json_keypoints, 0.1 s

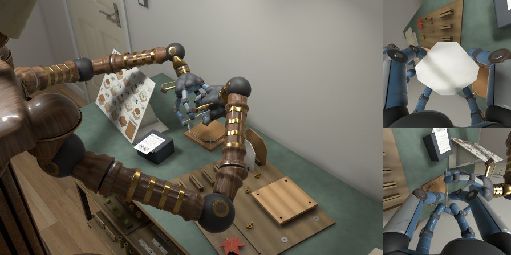R 696 -141 264, 13 70 -70, 79 36 50, 26, tips 0 -23 178, 22 0 179, 0 23 179, -23 0 179. L 723 -65 189, -16 -71 -69, -59 63 -51, 137, tips 0 80 179, 79 1 179, 0 -77 179, -77 1 179. Base. Camera -179 -1156 1193, 49 63 -60, 76 -64 -5
{"right": {"points": [680.3, -225.2, 348.3, 677.5, -149.6, 252.3, 713.8, -132.9, 275.6], "thumb": [0.0, -22.9, 178.5], "index": [22.5, 0.1, 179.0], "middle": [0.1, 23.0, 178.8], "ring": [-22.9, 0.3, 178.5]}, "left": {"points": [743.2, 20.2, 271.6, 676.8, -15.7, 149.6, 770.1, -114.2, 229.1], "thumb": [0.0, 80.2, 179.1], "index": [78.9, 0.6, 178.7], "middle": [-0.2, -76.7, 178.9], "ring": [-76.8, 0.8, 178.8]}, "base": [0.0, 0.0, 0.000]}

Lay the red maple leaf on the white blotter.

{"right": {"points": [666.2, -256.0, 359.7, 655.9, -190.6, 254.4, 705.2, -163.4, 286.5], "thumb": [0.0, -34.9, 178.5], "index": [34.5, 0.1, 179.0], "middle": [0.1, 34.0, 178.8], "ring": [-34.9, 0.3, 178.5]}, "left": {"points": [748.1, 26.0, 264.3, 682.6, -7.6, 145.6, 778.7, -95.9, 203.5], "thumb": [0.0, 79.6, 179.1], "index": [71.7, -0.1, 178.8], "middle": [-0.1, -71.7, 178.8], "ring": [-70.9, -0.2, 178.8]}, "base": [0.1, 0.1, 0.000]}
